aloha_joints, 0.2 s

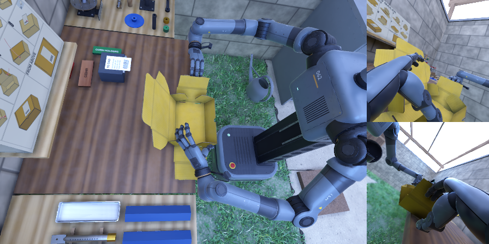R joints 23 56 -19 79 143 -80 -90, 529 -222 833, 4 73 -68, 2 68 73, 62, tips 17 8 124, 27 86 125, 6 86 125, -16 86 121. L joints 16 41 -12 94 132 -56 -25, 546 103 885, -24 -93 -28, -80 35 -49, 96, tips 17 37 106, 32 -130 106, 6 -131 107, -20 -131 104. Torso joints 560. Base. Camera 739 359 1636, -16 -38 -91, -99 3 16
[0.278, 0.713, -0.214, 1.643, 2.302, -0.980, -0.429, 1.00, 0.017, 0.037, 0.106, 0.032, -0.130, 0.106, 0.006, -0.131, 0.107, -0.020, -0.131, 0.104, 0.400, 0.978, -0.324, 1.379, 2.504, -1.398, -1.562, 0.64, 0.017, 0.008, 0.124, 0.027, 0.086, 0.125, 0.006, 0.086, 0.125, -0.016, 0.086, 0.121, 0.560, 0.000, 0.000, 0.000]

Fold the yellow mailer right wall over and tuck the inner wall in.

[0.212, 0.667, -0.191, 1.631, 2.342, -0.946, -0.423, 1.00, 0.017, 0.036, 0.106, 0.032, -0.130, 0.106, 0.006, -0.131, 0.107, -0.021, -0.130, 0.104, 0.400, 0.977, -0.325, 1.378, 2.503, -1.398, -1.563, 0.64, 0.017, 0.008, 0.124, 0.027, 0.086, 0.125, 0.006, 0.086, 0.125, -0.016, 0.087, 0.121, 0.560, 0.000, 0.000, 0.000]
